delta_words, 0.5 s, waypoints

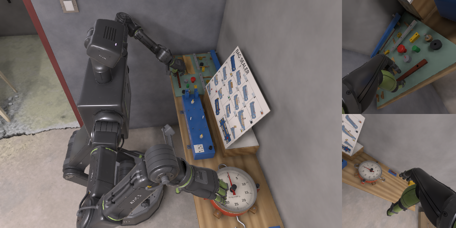R 96 666 258, 0 100 0, 100 0 5, 96, tips 15 -12 123, 21 106 124, 4 106 125, -13 107 122, -28 104 102. L 73 1066 1153, -5 97 25, -99 -1 -17, 12, tips 15 -28 125, 15 -66 126, 6 -43 74, -9 -40 66, -21 -39 59. Base. Camera 1095, 2 79 62, 100 -3 0

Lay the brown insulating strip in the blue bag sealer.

R right 0 tipaway 0 L right 1 down 16 tipaway 0 open 1t501499499i500500500m500500500r500500499l500500500 B500500500
